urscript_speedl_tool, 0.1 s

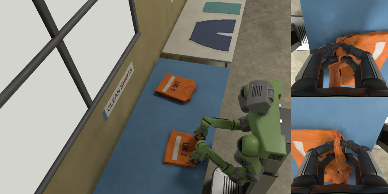R 209 1830 1059, -17 98 5, 95 17 -27, 1, tips 18 -11 144, 18 6 142, -18 8 143, -18 -9 144. L 147 1830 851, -17 98 5, -94 -17 28, 0, tips 18 11 144, 18 -5 142, -18 -9 143, -18 8 143. Base. Camera 2710, -10 76 64, 99 13 0

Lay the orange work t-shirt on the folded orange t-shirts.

speedl(in_tool([-0.001, -0.046, -0.051, 0.14, -0.02, 0.00]), a=5) # right
rq_move(255) # right
set_thumb([0.000, 0.000, 0.000]) # right
set_index([0.000, 0.000, 0.000]) # right
set_middle([0.000, 0.000, 0.000]) # right
set_ring([0.000, 0.000, 0.000]) # right
speedl(in_tool([0.001, 0.042, -0.051, -0.09, -0.02, -0.01]), a=5) # left
rq_move(255) # left
set_thumb([0.000, 0.000, 0.000]) # left
set_index([0.000, 0.000, 0.000]) # left
set_middle([0.000, 0.000, 0.000]) # left
set_ring([0.000, 0.000, 0.000]) # left
set_base([0.000, 0.000, 0.00])
